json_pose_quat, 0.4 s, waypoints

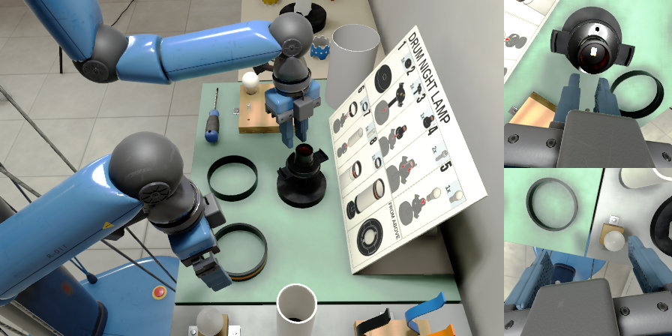R 383 -49 1003, 15 9 -98, 48 -87 0, 94. L 491 256 933, 7 -8 -99, -79 -61 0, 22. Base. Camera 509 -318 1554, -12 61 -78, 99 13 -5
{"right": {"position": [0.383, -0.049, 1.003], "rotation": [0.024, -0.965, -0.249, -0.084], "gripper": 0.094}, "left": {"position": [0.491, 0.256, 0.933], "rotation": [0.023, 0.895, -0.442, 0.048], "gripper": 0.022}, "base": [0.000, 0.000, 0.000]}

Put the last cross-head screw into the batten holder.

{"right": {"position": [0.383, -0.050, 1.002]}, "left": {"position": [0.472, 0.284, 0.953], "rotation": [0.025, 0.965, -0.260, 0.031], "gripper": 0.026}}
